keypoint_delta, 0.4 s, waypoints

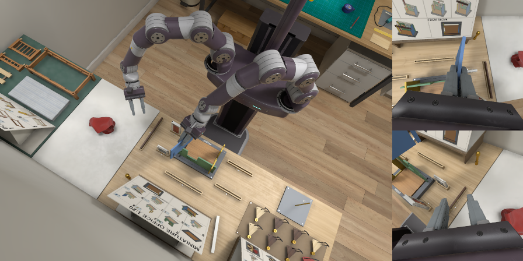R -188 1112 539, 17 71 -69, -97 -1 -25, 40. L 32 1024 358, -42 82 -40, -70 -2 71, 9. Base. Camera 1329, 8 92 37, 100 -9 0

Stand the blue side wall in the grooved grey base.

R500500500 L513517580535502468529502490 B500500500
